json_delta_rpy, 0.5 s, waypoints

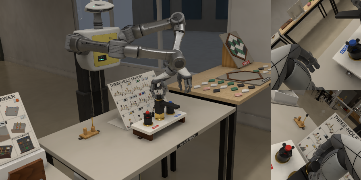R 661 -38 202, -1 -1 -100, -87 -50 1, 21, tips 15 31 134, 25 67 135, 7 69 135, -11 44 69. L 640 215 172, 0 -1 -100, -97 26 0, 46, tips 14 -20 134, 26 -82 136, 7 -82 135, -11 -44 71. Base. Camera 1692 -1121 717, -72 63 -30, 67 74 -6

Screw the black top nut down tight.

{"right": {"position": {"x": -0.6, "y": 1.2, "z": 0.5}, "rotation": {"roll": 0.0, "pitch": -0.6, "yaw": -57.6}, "grip": 0.04, "thumb": {"thumb_x": 3.6, "thumb_y": 36.2, "thumb_z": -15.7}, "index": {"index_x": -2.7, "index_y": -18.5, "index_z": -7.6}, "middle": {"middle_x": -1.6, "middle_y": -18.3, "middle_z": -8.9}, "ring": {"ring_x": 0.0, "ring_y": 1.0, "ring_z": -5.7}}, "left": {"grip": 0.45, "thumb": {"thumb_x": 0.4, "thumb_y": 0.5, "thumb_z": 0.0}, "index": {"index_x": -0.1, "index_y": 0.4, "index_z": 0.0}, "middle": {"middle_x": 0.0, "middle_y": 0.1, "middle_z": 0.0}, "ring": {"ring_x": 0.0, "ring_y": 0.0, "ring_z": 0.1}}, "base": {"forward": 0.0, "left": 0.1, "turn_left": 0.0}}
